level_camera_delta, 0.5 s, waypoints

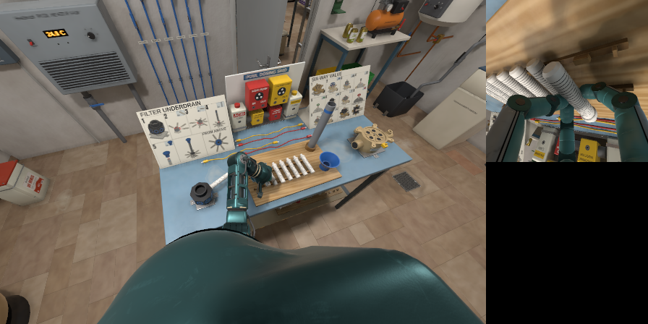R 112 730 434, 31 84 44, -81 0 59, 11, tips 0 -7 146, 24 14 153, -6 4 147. Base. Head -26 55. Camera 1639, 0 82 57, 100 0 0

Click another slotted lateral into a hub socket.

R500485501500500500510t500518487i457475467m527485475 B500500500
